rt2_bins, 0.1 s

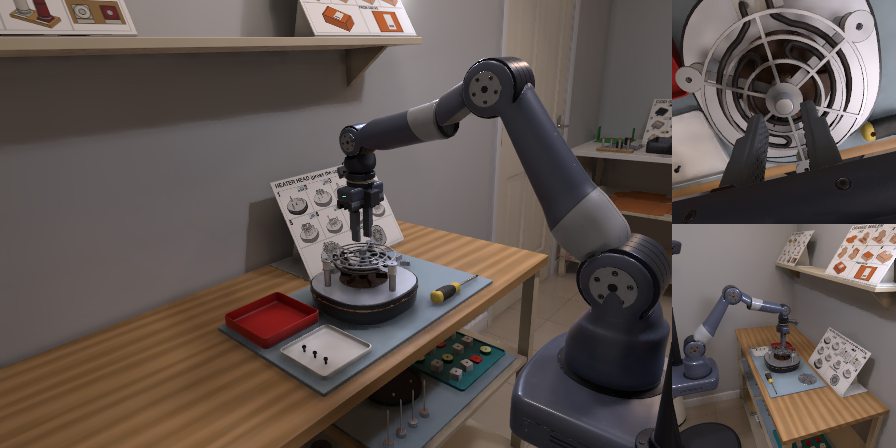R 608 5 189, 1 0 -100, -2 -100 0, 29. Base. Camera -108 803 571, 67 -67 -31, -72 -70 -5

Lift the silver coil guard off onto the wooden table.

0 128 128 122 128 128 128 188 128 128 128
